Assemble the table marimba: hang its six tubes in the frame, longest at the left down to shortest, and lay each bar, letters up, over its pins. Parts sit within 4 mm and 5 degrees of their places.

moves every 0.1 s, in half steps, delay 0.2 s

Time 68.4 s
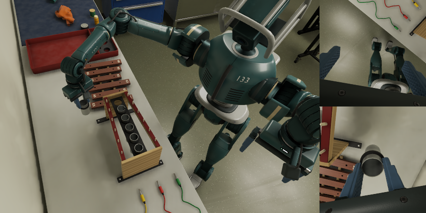C553 R438696396500600500437500422035e470636463 L581630307500600501423500564110e650597324

R578458546
R582470547
R582482547
R575506542
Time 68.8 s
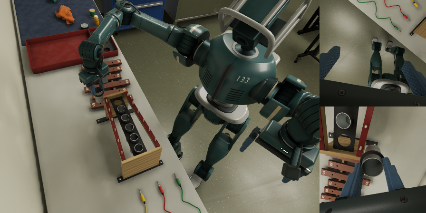C553 R454685405499600500437499422035e473635477 L581630307500600501423500564110e650597324

R563532536
R539544522
R514540507
R503524502
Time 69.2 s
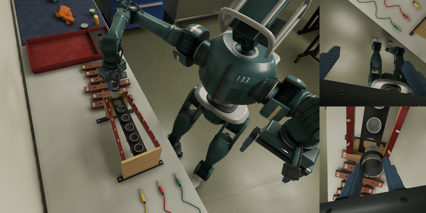C553 R469688414500600500437500422035e477641488 L581630307500600501423500564110e650597324

hold
R500500500
hold
R499502497
R499520497502498501500
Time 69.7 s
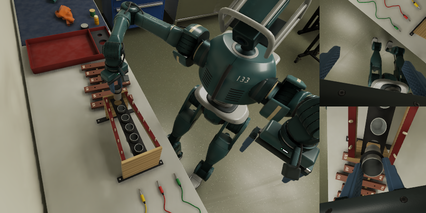C553 R470692415501600500437500422035e478643490 L581630307500600501423500564110e650597324

R499538497
R499540497502500501500
R499534497
R500530500
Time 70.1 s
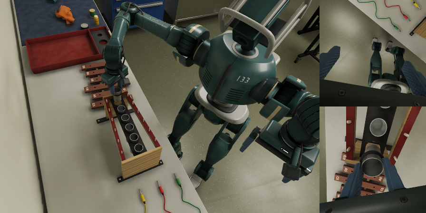C553 R470696414500600501438501422035e477643489 L581630307500600501423500564110e650597324

R499534502
R500544500
R500550500
R500542500e499496497
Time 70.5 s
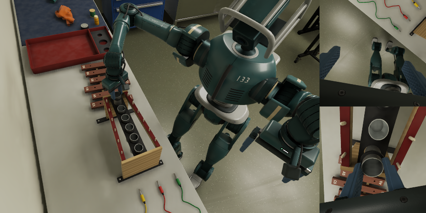C553 R470704414500600501438501422035e477644489 L581630307500600501423500564110e650597324

R499528502500500500510e498496496
R500512500
hold
R500500500
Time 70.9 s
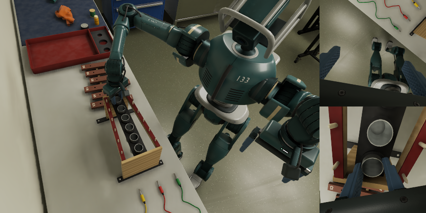C553 R470713414500600501438501422036e477645488 L581630307500600501423500564110e650597324

hold
hold
R500474500
R500446500500502500500
R497422505500512500500
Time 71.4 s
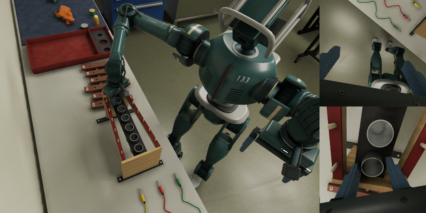C553 R470713414500600502438501422045e477645488 L581630307500600501423500564110e650597324

R490410515500524500507
R474428538500546500500
R459462564500564500500
R451504575500572500500
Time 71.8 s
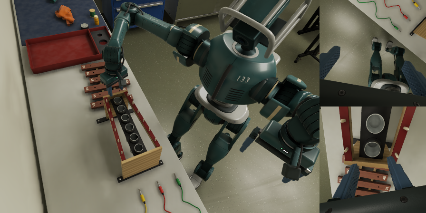C553 R468695417500600501428500431052e478644490 L581630307500600501423500564110e650597324

R449540574500572500500
R450560573502572501500e535538541
R455566569502572501500e532536534
R455568566501572503500
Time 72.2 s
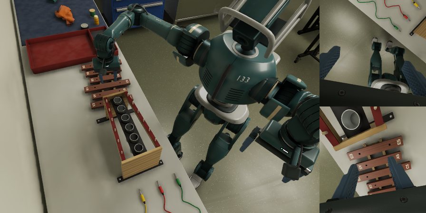C553 R457698432500600500402500479052e485650501 L581630307500600501423500564110e650597324

R456570564501572503500
R458572565500572500500
R457572563500572500500
R457572563501572503500
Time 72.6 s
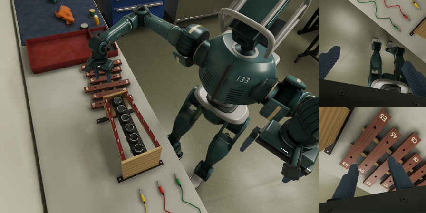C553 R447713447500600500406500534052e491656507 L581630307500600501423500564110e650597324

R459572564501572503500
R459572559500570500500e492486494
R462572552500566500500e481478485
R476562532501546503500e480480484
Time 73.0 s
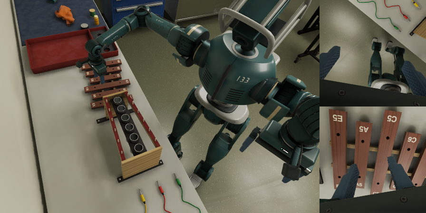C553 R437730461500600500439500579052e493657509 L581630307500600501423500564110e650597324

R491548513501524503500
R499526502
hold
R500500500500500500500
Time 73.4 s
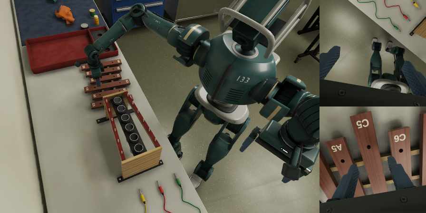C553 R433742467500600500465500594052e489653505 L581630307500600501423500564110e650597324

hold
R502502501
R507512500
R513524502
R513534502
